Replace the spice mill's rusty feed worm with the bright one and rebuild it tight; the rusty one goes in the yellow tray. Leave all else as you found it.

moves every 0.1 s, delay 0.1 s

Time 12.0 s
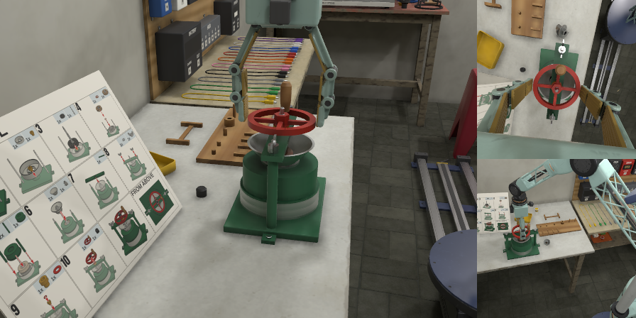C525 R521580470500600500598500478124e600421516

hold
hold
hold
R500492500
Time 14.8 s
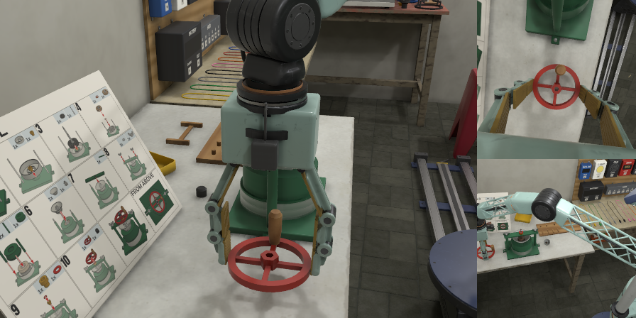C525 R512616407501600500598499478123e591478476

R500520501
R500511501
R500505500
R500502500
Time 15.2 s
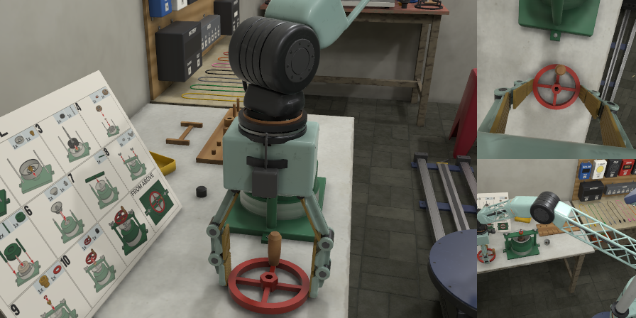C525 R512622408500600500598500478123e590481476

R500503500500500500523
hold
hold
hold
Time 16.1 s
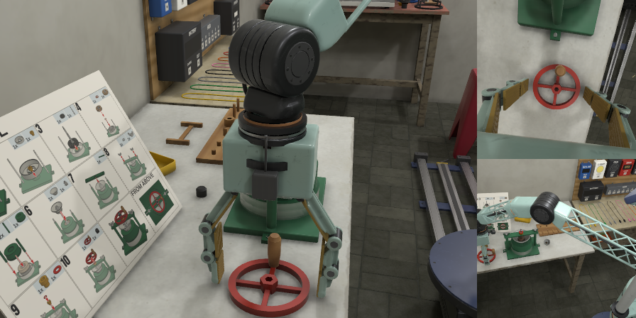C525 R512623408500600500598500478147e590481476

R500471500
R500469500
R500467501
R501465506
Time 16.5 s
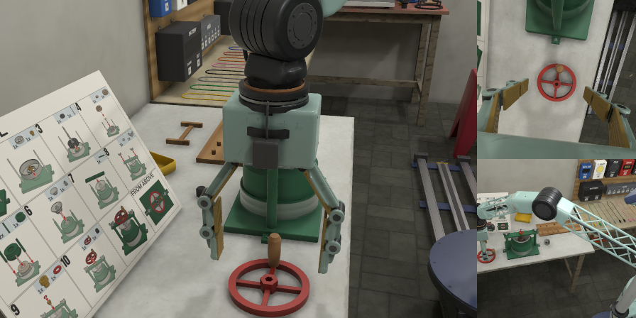C525 R512611408500600499598500478147e592473478

R500463512501500500460
R500460523500500500460
R501461533500500499460
R501461539500500499460
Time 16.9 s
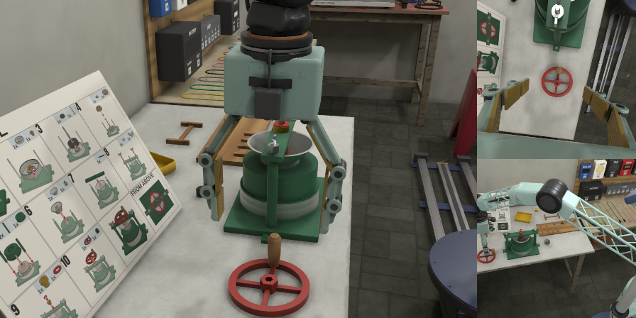C525 R512595412499600499598501478138e595460482

R501461539501500499460
R501463539502500499460
R500464541502500499460
R501469544501500498470
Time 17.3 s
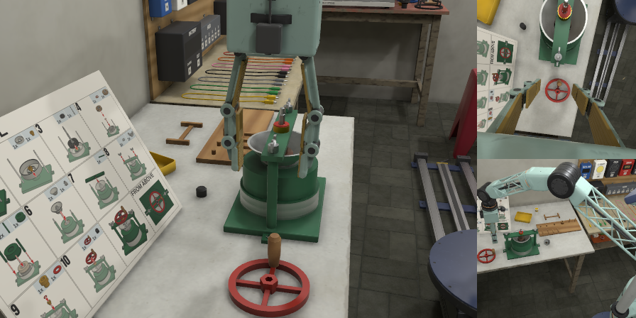C525 R513579429498600499598501478081e598441494

R501475546
R501486543
R501497534502500499500
R500514520
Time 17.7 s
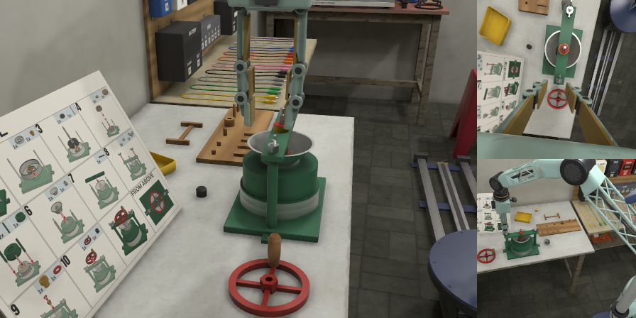C525 R514569447499600498598500478051e600428506

R500526508
R500528501
R500521500
R500511500
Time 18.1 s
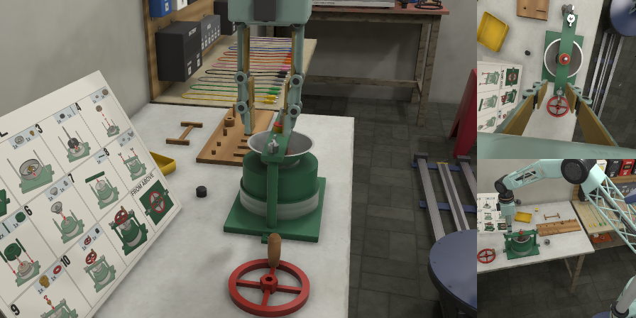C525 R514577452500600499598500478051e598430507

R500506500
R500503500
hold
hold
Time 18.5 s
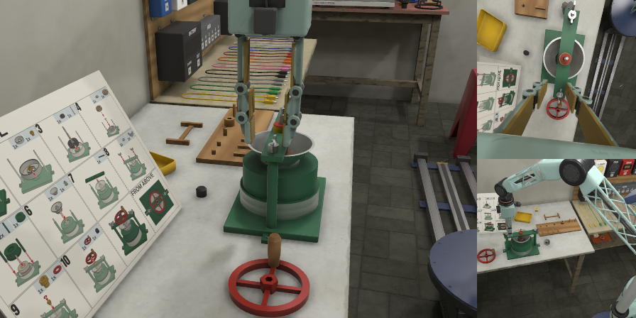C525 R514580452500600500598500478051e597432506

hold
R497499505
R493500509
R484500510
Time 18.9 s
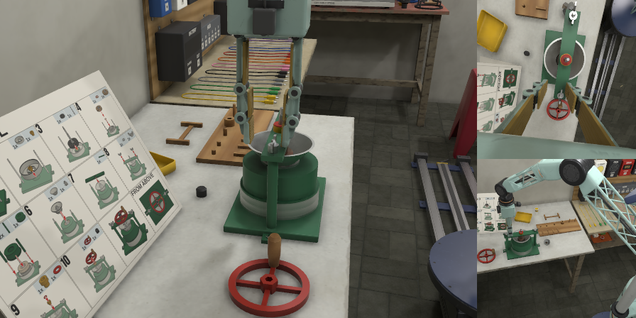C525 R513580453500600500598500478051e597431506

R477500506
R477500501
R482501494
R488500475
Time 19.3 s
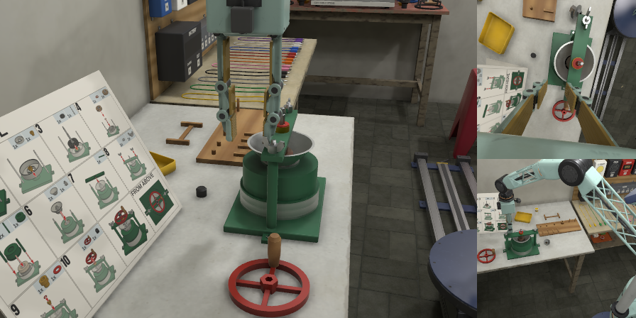C525 R505580455501600500598499478051e592436508

R490501461
R496501464
R505501478
R516500489
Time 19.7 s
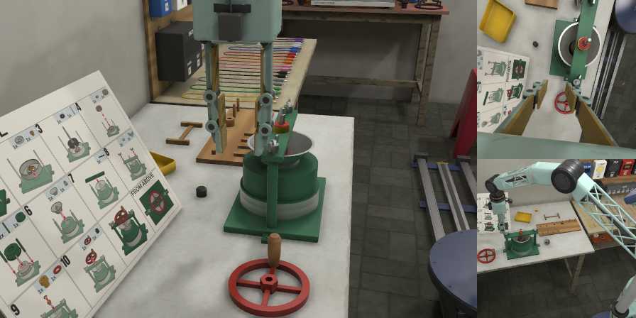C525 R503580442501600501598499478051e591445500

R524500493
R523500499
R518499507
R513499525
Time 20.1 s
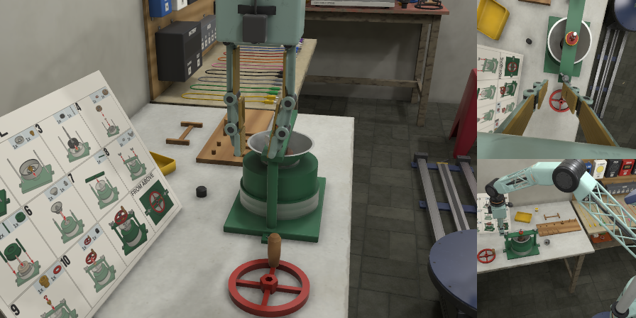C525 R510581441499600500598501478049e595439500

R511499540
R505500544
R495500523
R484501510
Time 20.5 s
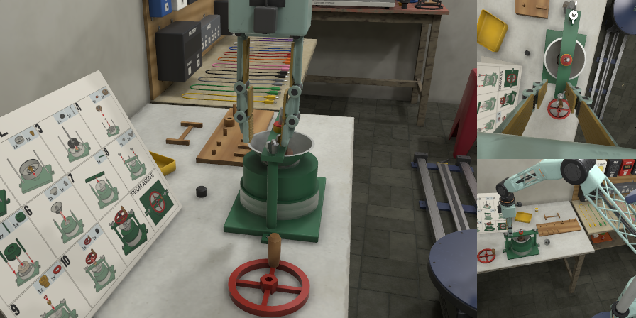C525 R513580454499600498598501478051e597431507

R475500507
R476500501
R483500493
R488500476
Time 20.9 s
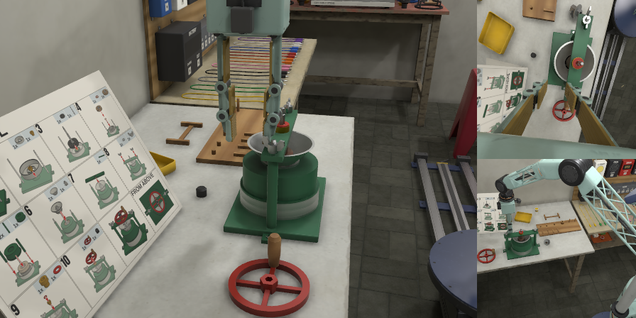C525 R505580455501600499598499478051e592435508

R490501462
R496501464
R505501478
R516500489
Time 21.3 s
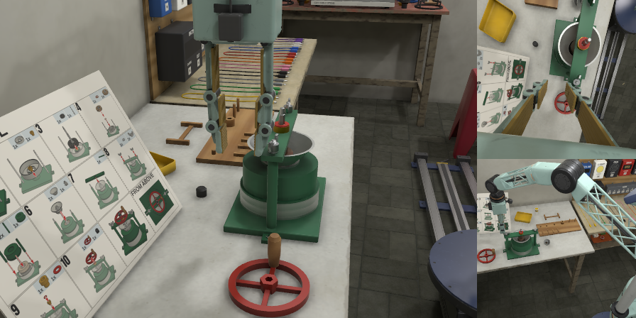C525 R502580442501600501598499478051e590444502

R524500494
R524500499
R517499507
R512500525
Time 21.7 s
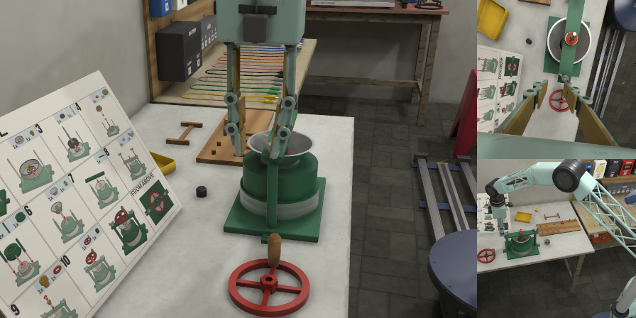C525 R511581441499600500598501478050e596438500

R510499539
R504499536
R495499521
R484501510
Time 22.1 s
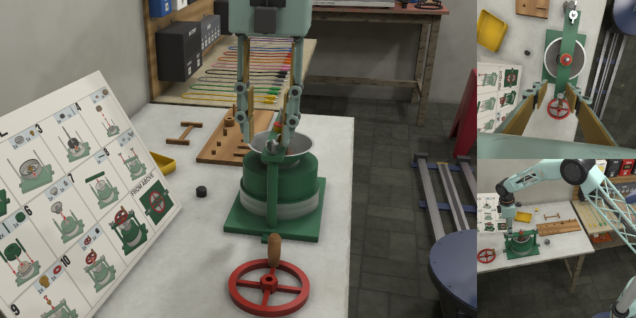C525 R513580454499600499598501478051e597431508

R476500507
R477500501
R484501497
R492500496
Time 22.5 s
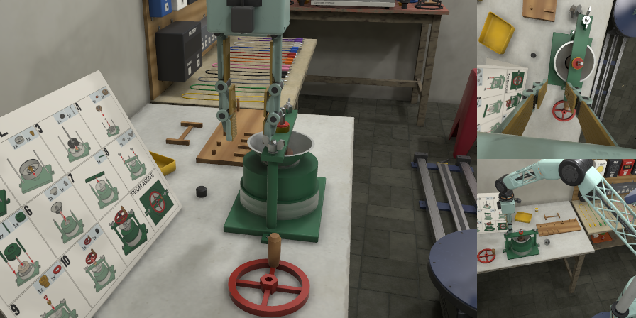C525 R505580455501600500598499478051e592435508

hold
hold
hold
R495500479
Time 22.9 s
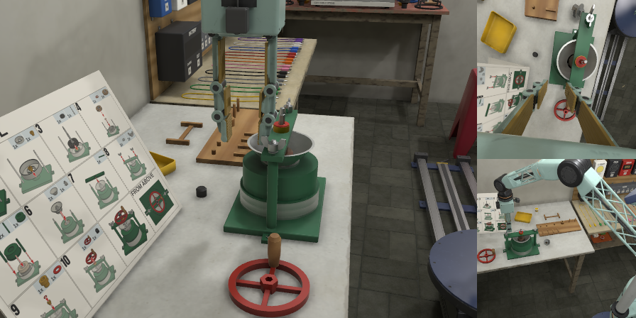C525 R504580454500600500598500478051e591437508

R492500461
R496501462
R506501478
R516500489
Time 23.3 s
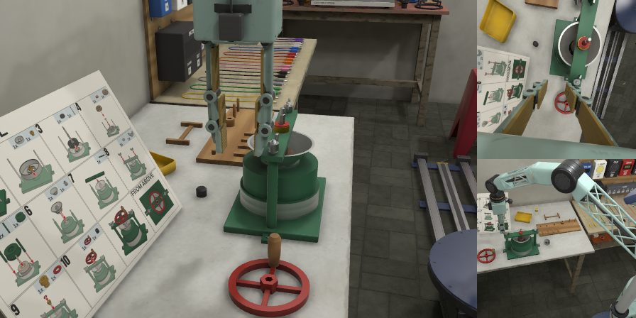C525 R503580442500600500598500478050e591444501

R525501493
R523500499
R517499507
R512499525
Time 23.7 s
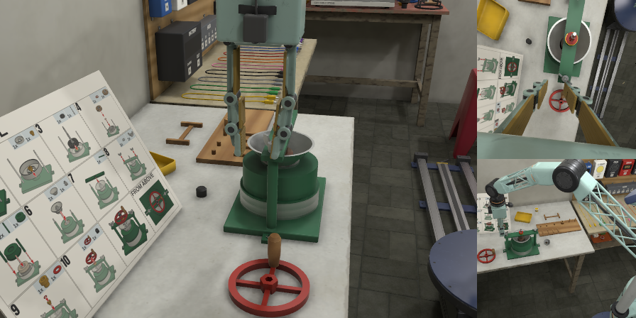C525 R510580441499600500598501478050e595439500

R510499538
R504499536
R495499521
R484501510
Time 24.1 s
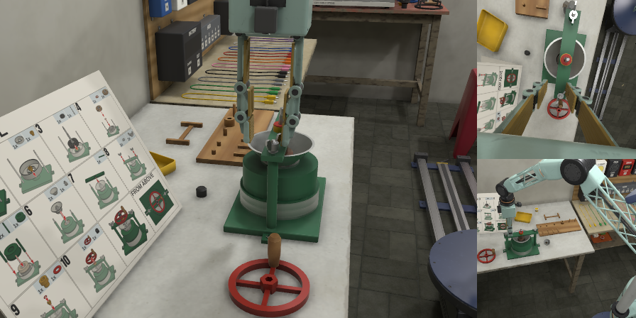C525 R513580453499600499598501478051e597431507

R476500507
R477500501
R483501493
R487500475
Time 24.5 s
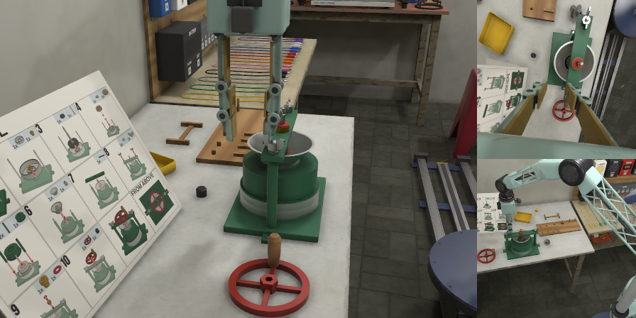C525 R505580455501600499598499478051e593435508

R489501461
R496501465
R506501478
R517499489
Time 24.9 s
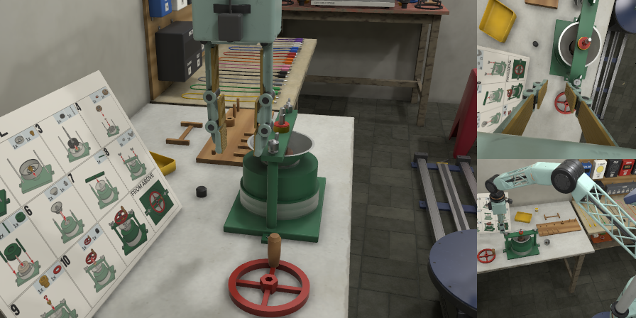C525 R502580442501600500598499478050e590444502

R524500493
R523500499
R517500506
R510500515
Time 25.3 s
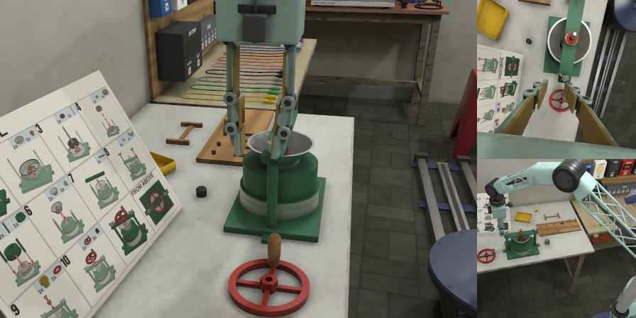C525 R510580440499600500598501478050e595439500

R507499520
R509499515
R511499505
R508499499
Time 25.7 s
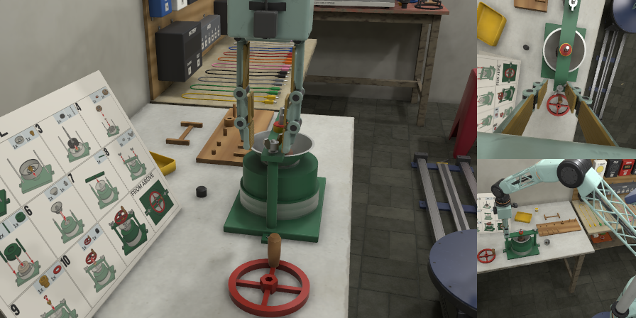C525 R515580447499600499598501478051e598432504

R503500499
hold
R500500499500500499460
R500500500500500500460
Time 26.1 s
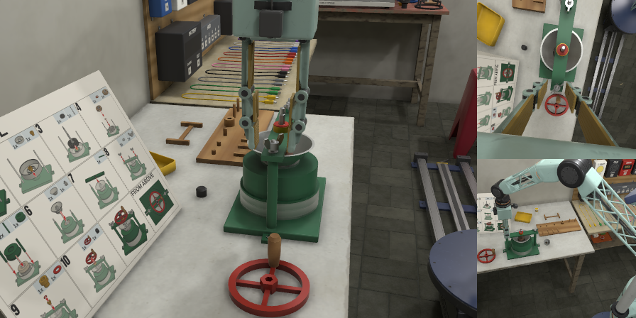C525 R515580446500600500598500478051e598432503

R500501500500500500460
R501500500
hold
hold
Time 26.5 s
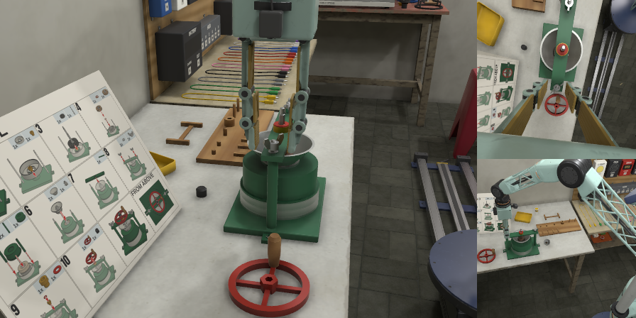C525 R515580446500600500598500478048e598433503

R500500500500500500460
R499500500500500500472
hold
hold
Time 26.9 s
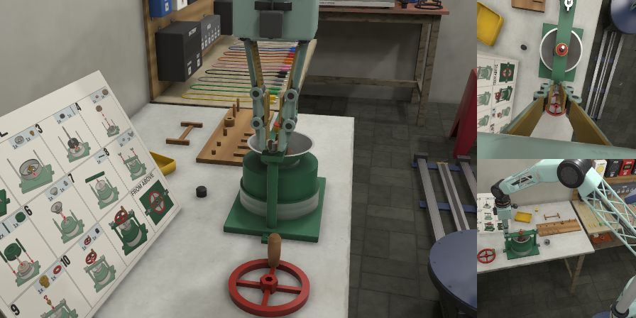C525 R516580446500600500598500478016e598433503

R499500500500497500500
R499500500500483500500
R499500500500468500500
R499500500500460500500
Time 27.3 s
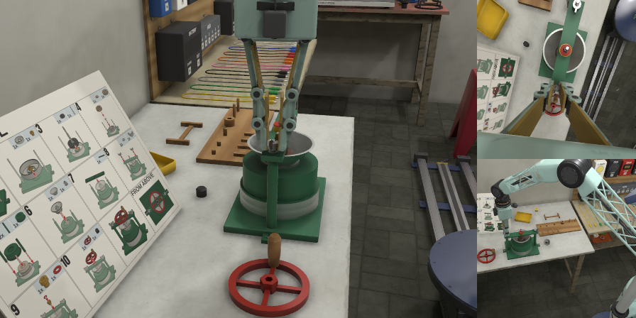C525 R516580446500600499600500501016e598433503

R499500500500458500500
R499500500500458500500
R500499500500468500500
R500498500500485501500
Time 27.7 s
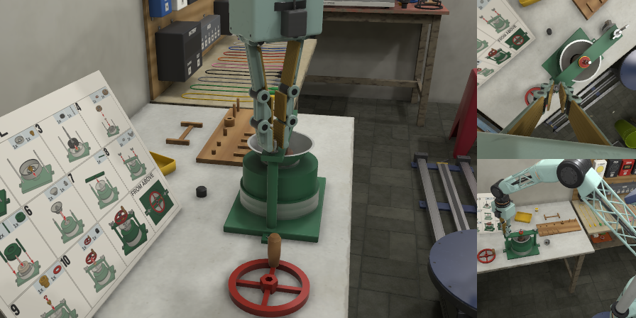C525 R515580446501600500584500554016e598433503

R500497500
R500498500500500500500
hold
hold
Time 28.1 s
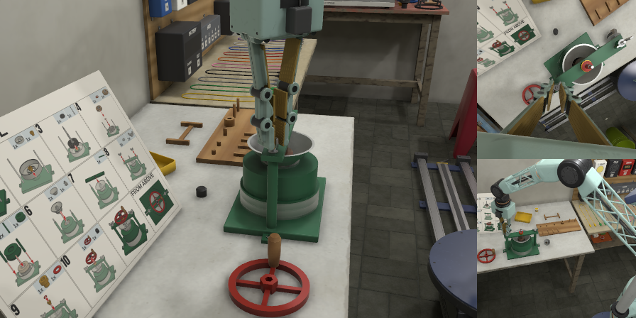C525 R515579446500600500583500556016e598432503

R500492500
R500483500
R500475500
R498474499
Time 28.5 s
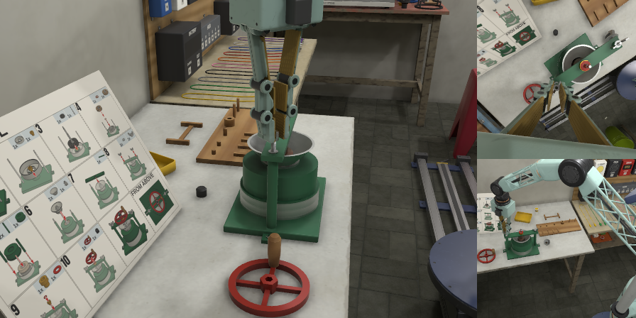C525 R515575446500600499583500556016e599431504

R493482496501502500500
R487493492501504500500
R479507486500507499500
R474512483500509500500
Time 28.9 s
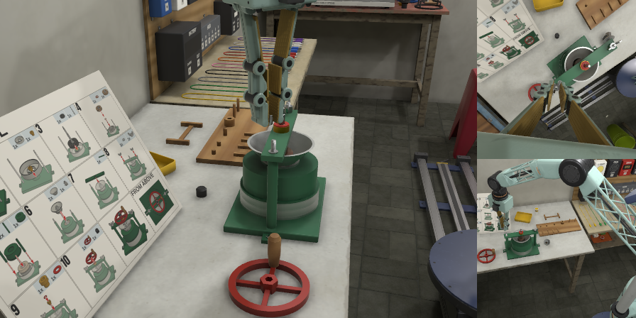C525 R510569443501600500586499552016e598433503

R474514484499508500500
R479514486499506501500
R483516489499505502500
R486522491499505502500
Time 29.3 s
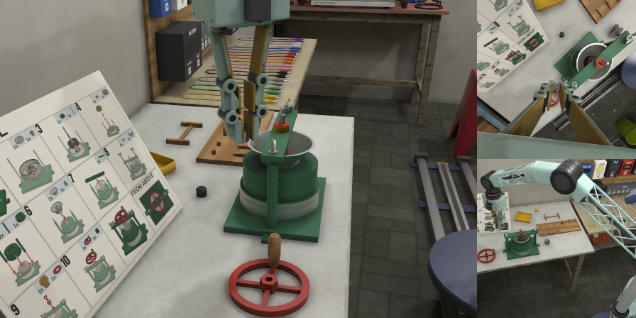C525 R502574438502600500590498544016e592444499

R485532490499508502500
R483540489499511501500
R481547488500513501500
R481551488499512501500
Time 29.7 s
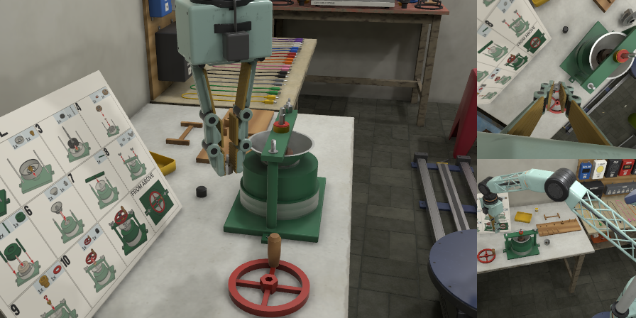C525 R495590433501600501596498529016e584463494

R486551490499508502500
R491550494499505502500
R497545497
R499541499
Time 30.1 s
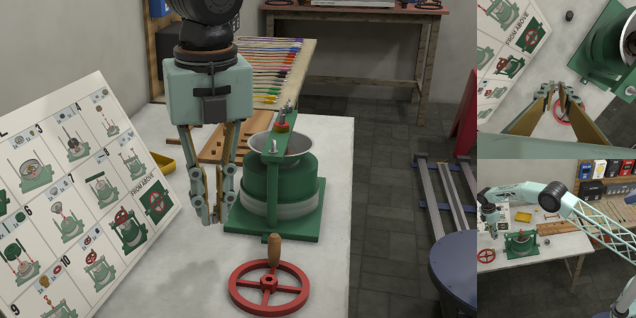C525 R490610430501600501598499521016e579480491

R501532500
R500522500
R500513500
R500508500
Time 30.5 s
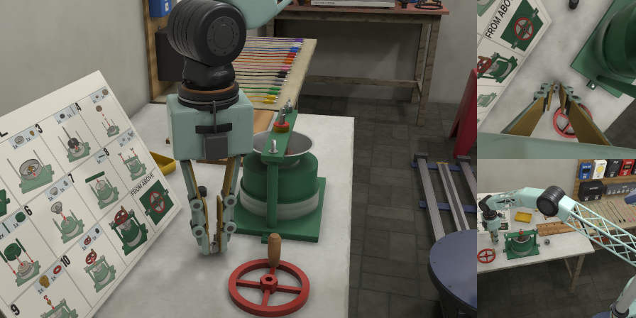C525 R490620430500600500598500521016e578484490

R500503500
R500501500500500500528
hold
hold
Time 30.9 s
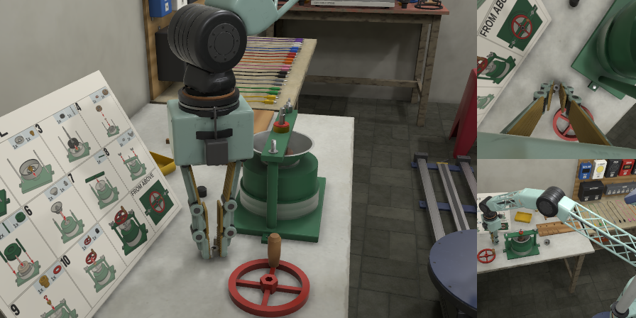C525 R490622430500600500598500521026e578485490

hold
hold
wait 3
R500491500
R500481500
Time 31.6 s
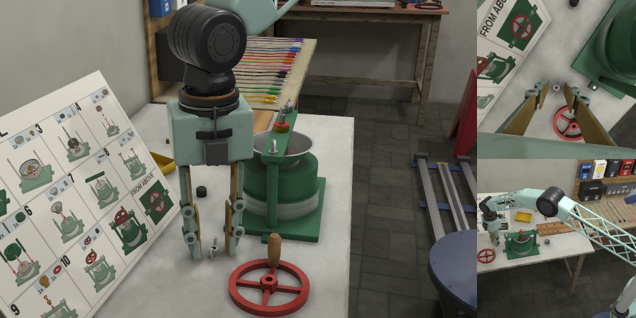C525 R490622430500600500598500521044e578485490

R500470500
R500467500
R500463501
R501459502
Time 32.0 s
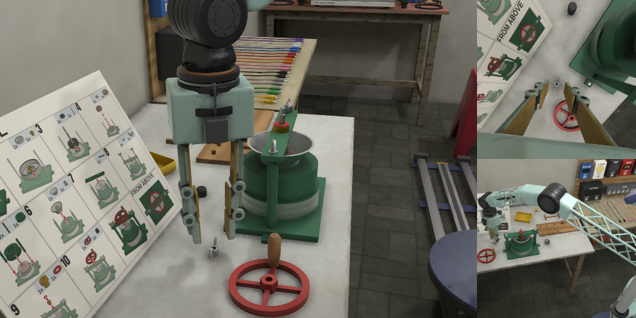C525 R490611430500600500598500521044e580478491

R504454508500503499500
R507448513500506499506
R508444518500507500500
R510447521501507499500
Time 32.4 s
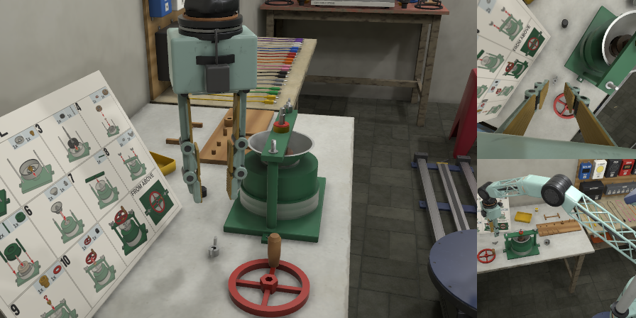C525 R492593433499600499598501517044e583464495

R513456528501507499500
R516465535501507499500
R521474543501507499500
R523481548501508498500
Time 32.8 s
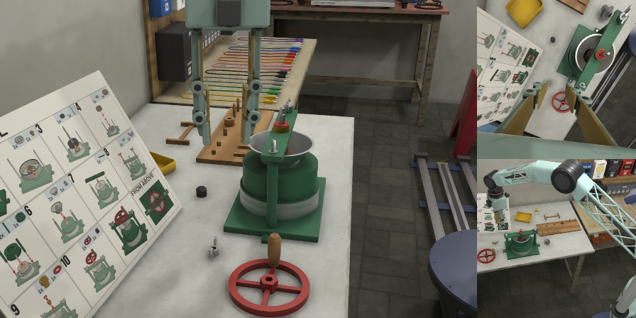C525 R497574444498600499600502507050e590443503

R525487552501508498500
R524490553501508498500
R525494553501508498500
R525498553501508498500
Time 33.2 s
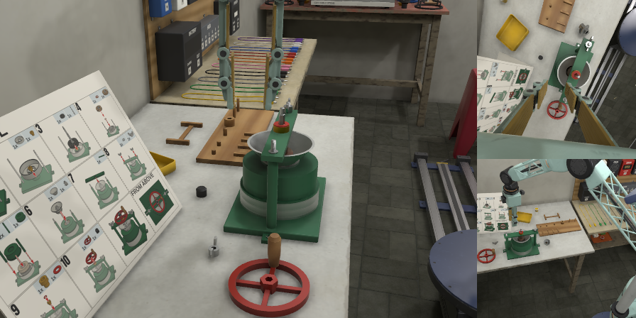C525 R509567467498600498600502495050e599420520

R526500553502508498500
R525500553502508498500
R524502550502508498500
R521506546502507498500
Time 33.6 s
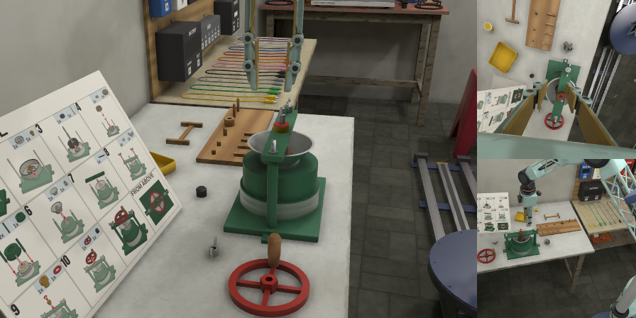C525 R518567486498600498599501485050e604411529

R514517530
R506527514
R501531503
R500524501
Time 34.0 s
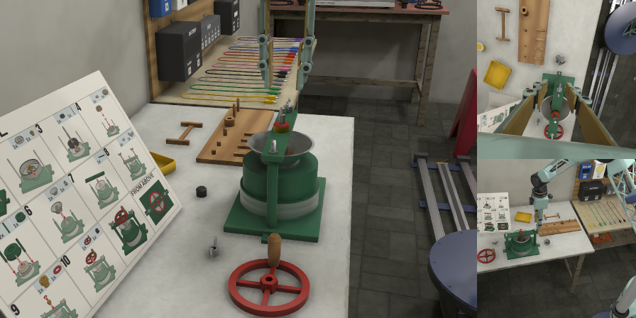C525 R525573500499600499598501478050e605408535

R500515500
R500508499
hold
R500501500
